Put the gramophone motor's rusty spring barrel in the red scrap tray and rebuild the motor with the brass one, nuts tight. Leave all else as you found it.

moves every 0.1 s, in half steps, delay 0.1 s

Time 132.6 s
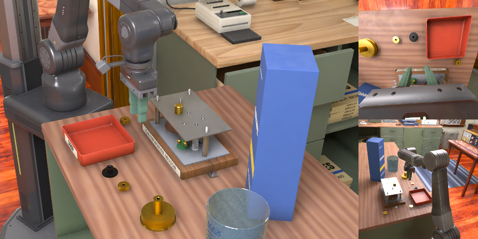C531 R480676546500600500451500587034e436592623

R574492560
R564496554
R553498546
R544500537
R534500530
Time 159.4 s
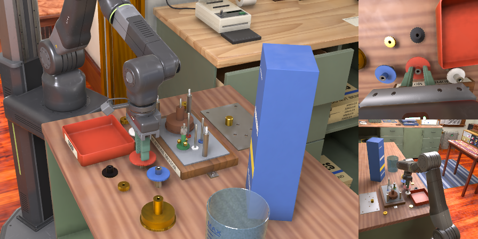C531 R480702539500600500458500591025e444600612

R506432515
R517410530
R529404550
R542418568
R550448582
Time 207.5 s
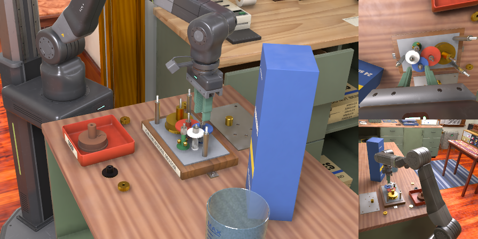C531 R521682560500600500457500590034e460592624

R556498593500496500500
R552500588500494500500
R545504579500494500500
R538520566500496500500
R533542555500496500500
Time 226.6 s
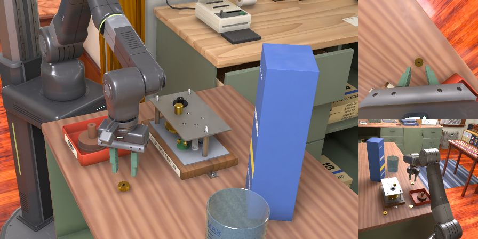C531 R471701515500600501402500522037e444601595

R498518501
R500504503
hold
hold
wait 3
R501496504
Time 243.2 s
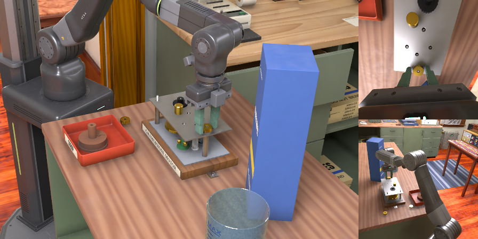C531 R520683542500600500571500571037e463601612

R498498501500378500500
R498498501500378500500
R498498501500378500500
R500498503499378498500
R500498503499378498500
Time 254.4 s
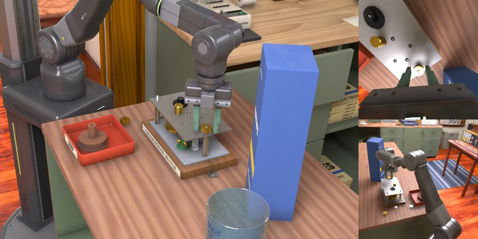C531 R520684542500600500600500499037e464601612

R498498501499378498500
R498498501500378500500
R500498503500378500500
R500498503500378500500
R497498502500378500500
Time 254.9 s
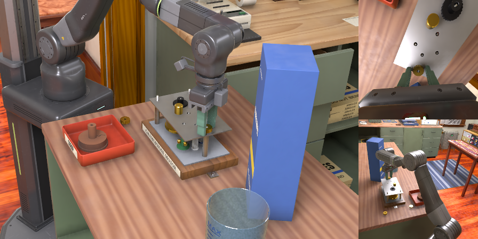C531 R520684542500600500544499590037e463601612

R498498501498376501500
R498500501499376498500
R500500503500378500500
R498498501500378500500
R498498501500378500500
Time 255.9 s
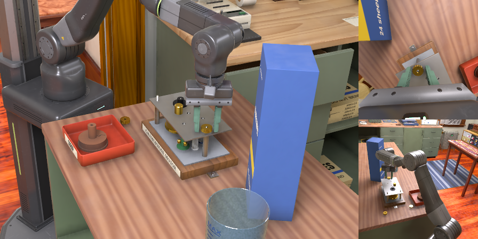C531 R520684542500600500401500485036e464601612

hold
R497498502
hold
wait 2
R497498502500524500500
R497498502500552500500
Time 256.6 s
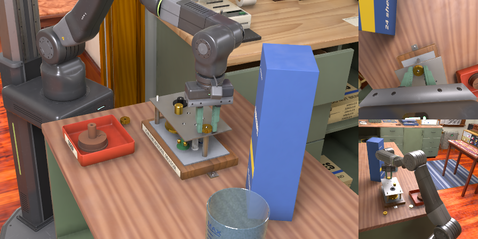C531 R520684542500600500402500481027e463601612

R497498502500584500500
R497498502500608500500
R497498502500620500500
R497498502500622500500
R497498502500624500500
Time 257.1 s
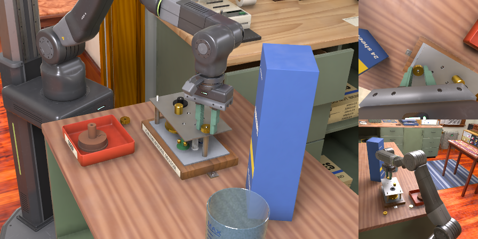C531 R520684542500600500420500560028e463601612

R497498502500624500500
R497498502500626500500
R497498502500626500500
R497498502502624499500
R498498501502624499500
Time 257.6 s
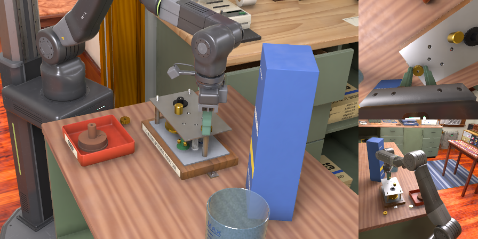C531 R520684542500600499514501599028e463601612

R498498501500624500500
R500498500500622500500
R498498501500626500500
R498498501500624500500
R498498501500624500500
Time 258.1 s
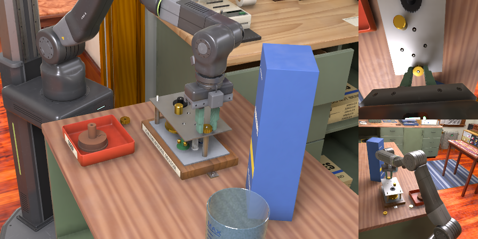C531 R520684542500600500594500534028e463601612

R497498500500624500500
R496498501500624500500
R497498502500626500500
R497498502500624500500
R497498502500626500500
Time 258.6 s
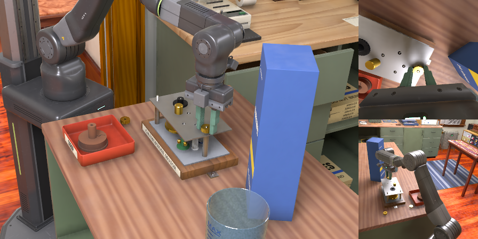C531 R520684542500600500574500433028e464601612

R496498501500624500500
R497498502500618500500
R497498502500596500500
R500498503500568500500
R498498501500544500500
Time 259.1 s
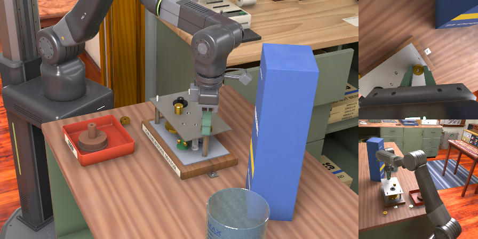C531 R520684542500600500490500401028e463601612

R498498501500526500500
hold
hold
hold
R498498501500514500500
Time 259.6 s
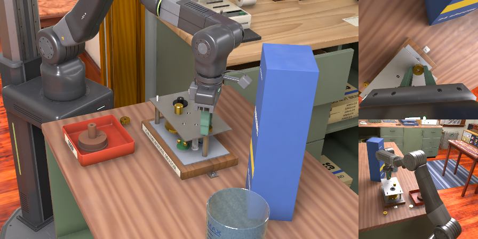C531 R520684542500600500476500403027e463601612

R498498501500524500500
R498498501499526498500
R498498501499520498500
R498498501500514500500
hold
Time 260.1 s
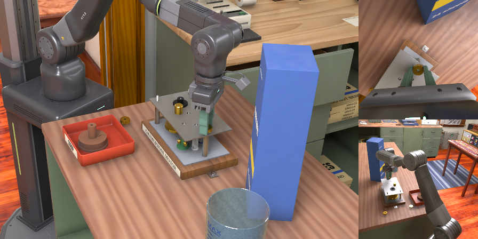C531 R520684542500600500462500407027e463601612

R498498501500506500500
hold
hold
R498498501500504500510
hold
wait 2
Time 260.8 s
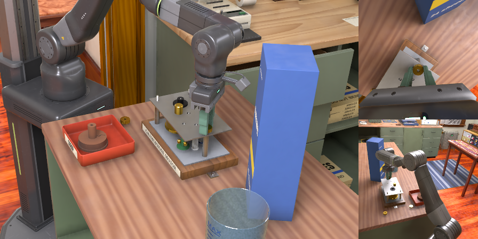C531 R520684542500600500460500408027e463601612

hold
hold
hold
hold
R500484503
R498472504500496500500
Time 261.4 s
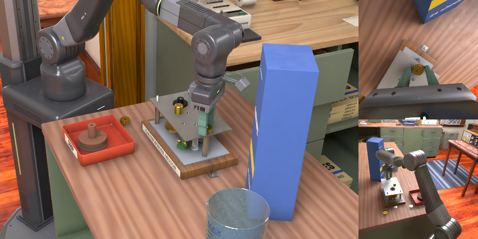C531 R520684542500600500459500409037e463601612

R496470515500488500500
R494478529500478500500
R491488551500460500500
R487496571500444500500
R484498591500426500500
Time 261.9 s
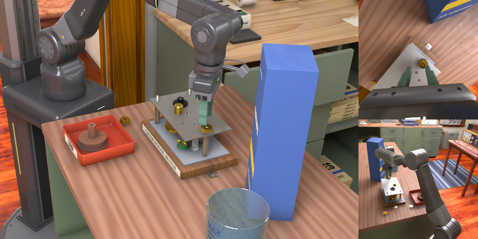C531 R519678548500600500475500403037e461596616

R483498602500410500500
R480498609500400500500
R480498609500396500500
R479498607500394500500
R481498606502394499500
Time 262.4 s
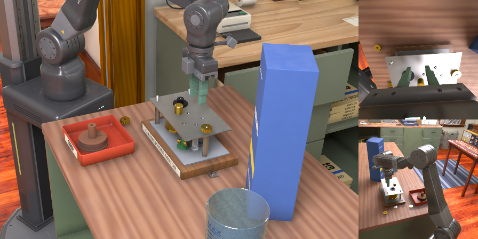C531 R515678574500600499554499416037e451585633

R481498603503394500500
R481502600501396502500
R483514592500396500500
R485530581500396500500
R487558567500404500500
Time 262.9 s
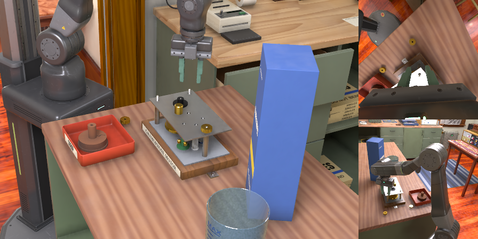C531 R510680601500600499600500498037e442578646

R488582555501416502500
R492592543501434502500
R494584532502450499500
R495562521502468499500
R495538511500484500500
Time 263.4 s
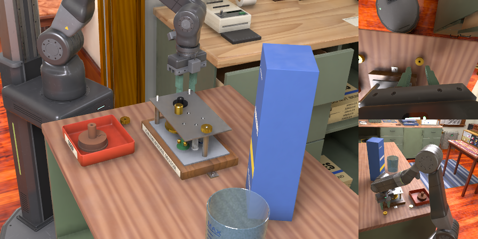C531 R508700615500600500577500563037e447580649

R496516505500494500500
hold
hold
R499498498
hold
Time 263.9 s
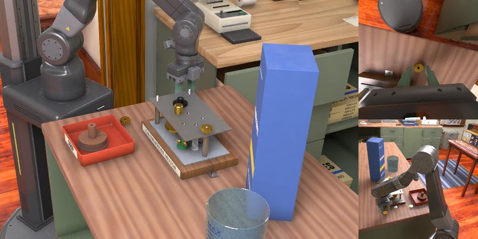C531 R508705616500600500572500569037e450581648

hold
hold
R497500500
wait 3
R500510500
R501520502
R501524502
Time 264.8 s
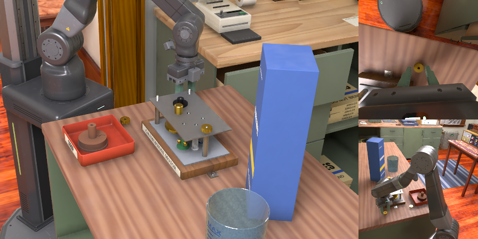C531 R508707616500600500573500569037e451581648

R498520501
R497512500
hold
hold
R498498501500500500463
hold
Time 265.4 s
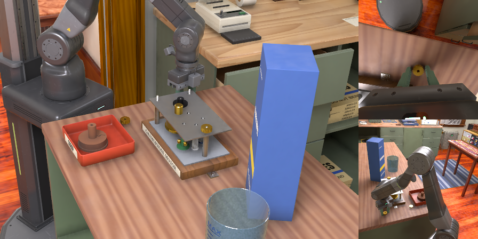C531 R508710616500600500573500569037e454583647

hold
R497498500
hold
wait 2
R497482500499498498500
R499462498499490498500
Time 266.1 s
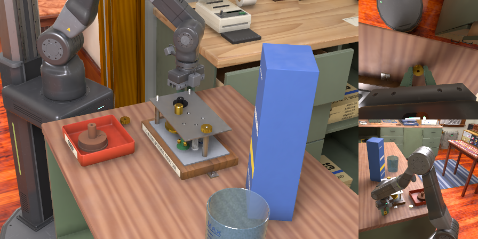C531 R508710616500600500572500569027e454583647

R498434494500464500500
R498410487501436502500
R499396478500410500500
R500396470500396500500
R501414464500388500500
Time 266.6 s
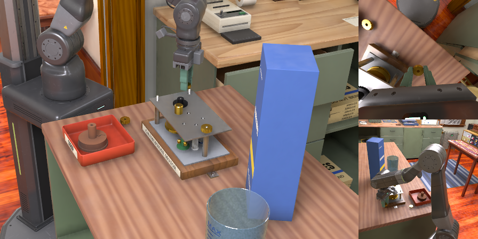C531 R508686612500600500518500598027e441577650

R502436462500386500500
R502464459498386501500
R502486459498386501500
R502498462500386500500
R503500463500386500500
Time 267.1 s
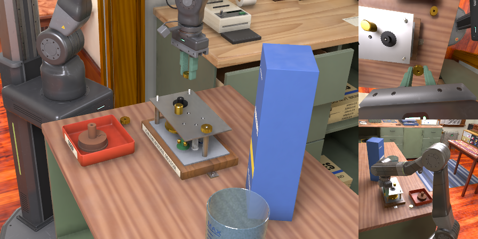C531 R509677601500600500424500564027e440577646

R500500466499388498500
R500498470499388498500
R498498474500386500500
R500500480500386500500
R501500484500392500500
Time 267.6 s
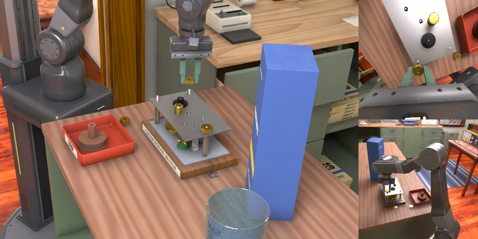C531 R510677594500600500403500477027e442578643

R499500488499402498500
R497504492499430498500
R498510497500460500500
R497508500500484500500
R498502501
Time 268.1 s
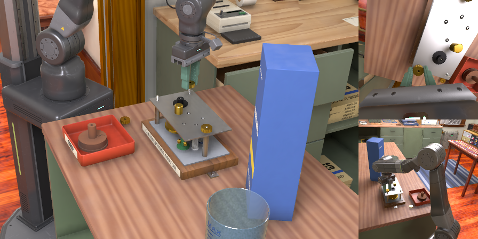C531 R510679591500600500437500423027e444579642

hold
R498498501500498500500
hold
R498498501500500500500
hold
R497502502
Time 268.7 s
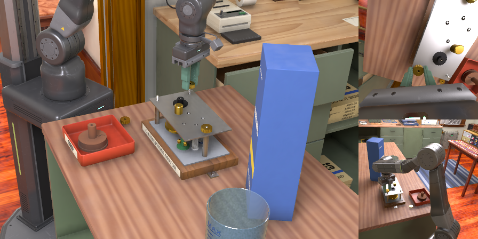C531 R510679591500600500437500422027e444579642

R497506502
R498510501
R498512501
R498514501
R497512500
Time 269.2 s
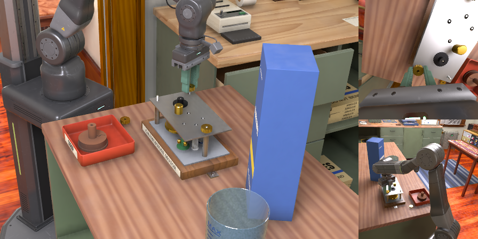C531 R510682591500600500437500422027e445580641

R497508500
hold
hold
R498500501500524500500
R498500501500554500500
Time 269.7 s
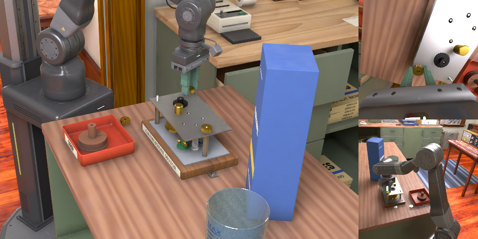C531 R510683591500600500436500423027e446580641

R498500501500586500500
R498500501500610500500
R498500501500620500500
R498500501500622500500
R497500502500622500500
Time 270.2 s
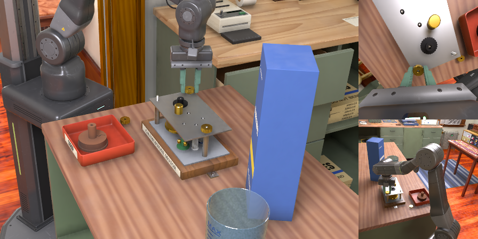C531 R510683591500600500400500502027e446580641

R497500502500622500500
R497500502500622500500
R497500502500622500500
R497500502500622500500
R497500502500622500500
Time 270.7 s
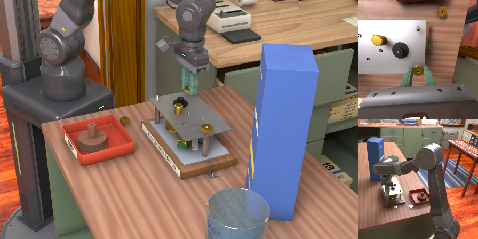C531 R510683591500600500458500591027e446580641

R497500502500622500500
R497500502500622500500
R497500502500622500500
R497500502500622500500
R497500502500622500500
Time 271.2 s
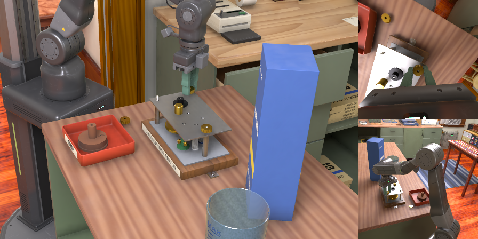C531 R510683591500600500564500577027e446580641

R497500502500622500500
R497500502500622500500
R497500502500622500500
R497502502500622500500
R497502502500622500500
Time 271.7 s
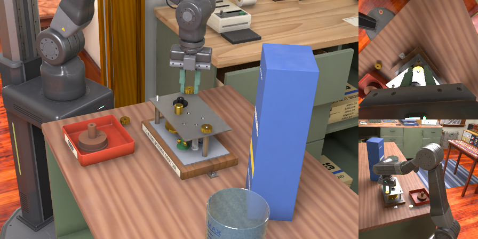C531 R510683591500600500597500476027e446580641

R497502502500622500500
R497502502500622500500
R497502502500624500500
R497502502500620500510
R497502502500598500500
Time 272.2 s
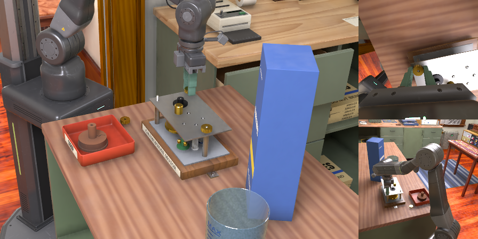C531 R510683591500600500520500402027e446580641

R497502502500566500500
R498502501500512500500
R498500501500462500500
R498498501500418500500
R497496502500392500500
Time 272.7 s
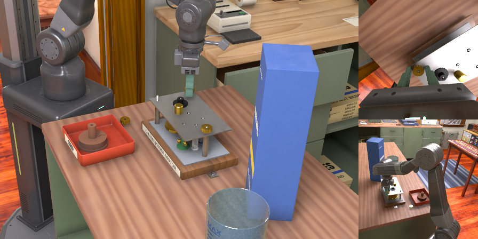C531 R510684591500600500513500401037e446580641

R498498501500380500500
R498498501500378500500
R498498501500378500500
R498498501500378500500
R497498500500378500500
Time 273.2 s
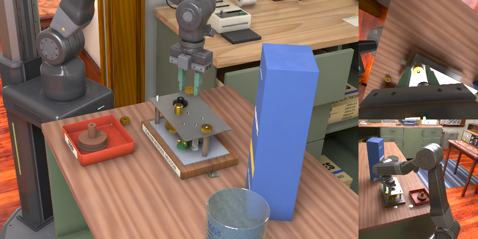C531 R510684591500600500590500457037e446580641

R497498500500378500500
R498498501500378500500
R497498502500376500500
R497498502500376500500
R498498501500378500500
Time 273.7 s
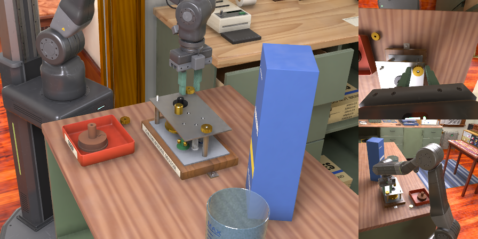C531 R510683591500600500577500564037e446580641

R498498501500378500500
R498498501500378500500
R497498500500378500500
R497498500500378500500
R498498501500378500500
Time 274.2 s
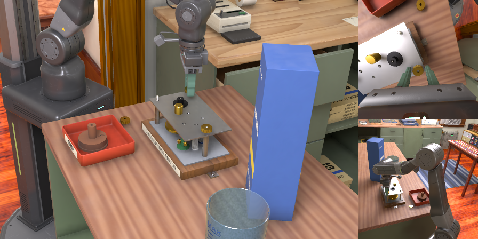C531 R510683591500600500476500597037e446580641

R498498501500378500500
R498498501500378500500
R498498501499378498500
R498498501499378498500
R497498502500382500463
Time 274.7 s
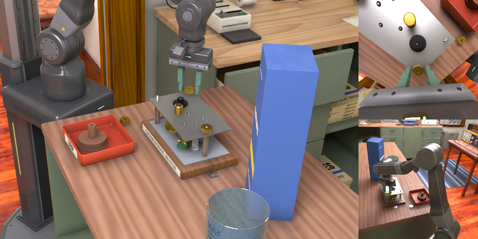C531 R510683591500600500402500521037e446580641

R498498501500402500500
R498498501500428500500
R497498500500462500500
hold
R498500501499498498500
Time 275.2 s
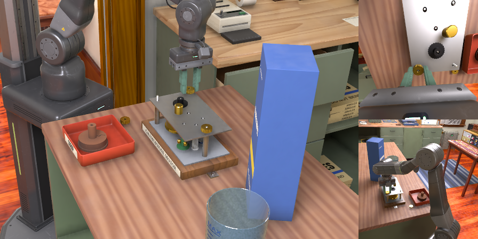C531 R510683591500600500410500457027e446580641

hold
R498500501500500500500
hold
hold
R498500501500526500500
R498500501500554500500
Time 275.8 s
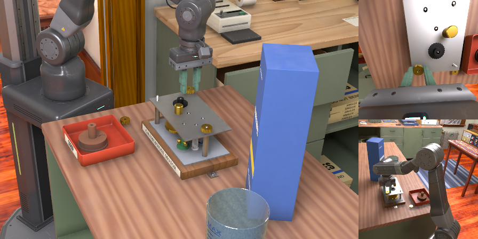C531 R510683591500600500409500458027e446580641

R498500501500586500500
R497500500500608500500
R497500500500620500500
R497500500500622500500
R497500500500622500500
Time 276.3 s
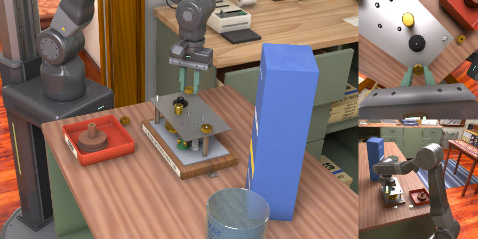C531 R510683591500600500411500545027e446580641

R496500501500622500500
R496500501500622500500
R496500501500622500500
R496500501500622500500
R497500502500622500500
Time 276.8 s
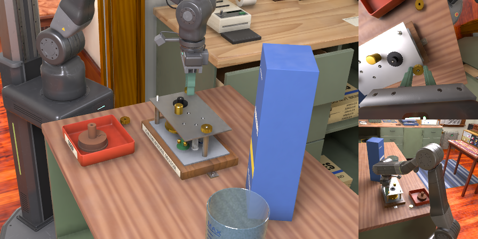C531 R510683591500600500501500600027e446580641

R497500502500624500500
R497500502500624500500
R495500504500622500500
R495500504500622500500
R497500502500622500500
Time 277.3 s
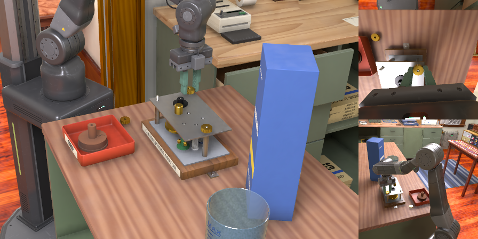C531 R510683591500600500595500531027e446580641

R497500502500622500500
R498500504500622500500
R498500504500622500500
R498500504500622500500
R498500504500622500500
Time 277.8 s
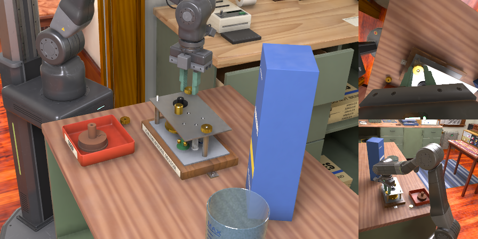C531 R510683591500600500577500436027e446580641

R498500504500622500500
R500500503500618500510
R500500503500598500500
R500500503500568500500
R498500501500514500500
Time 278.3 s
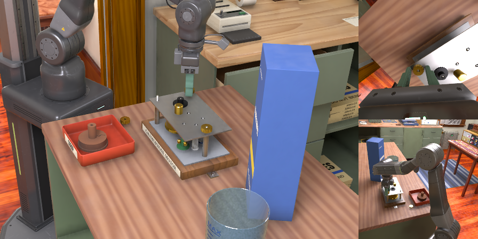C531 R510683591500600500488500401037e446580641

R498498501500462500500
R497498500500418500500
R498498501500390500500
R498498501500380500500
R497498502500378500500
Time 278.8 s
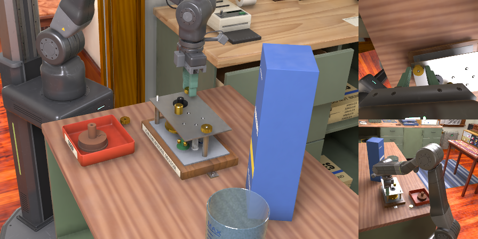C531 R510683591500600500544500410037e446580641

R496498501500378500500
R498498501502378499500
R498498501502378499500
R498500501500378500500
R497500500500378500500
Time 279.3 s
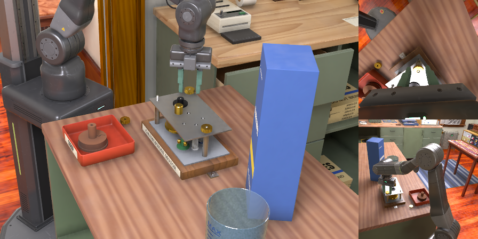C531 R510683591500600500600500501037e446580641

R498498501500378500500
R498498501499378498500
R498498501499376498500
R497498502500376500500
R496498501500378500500
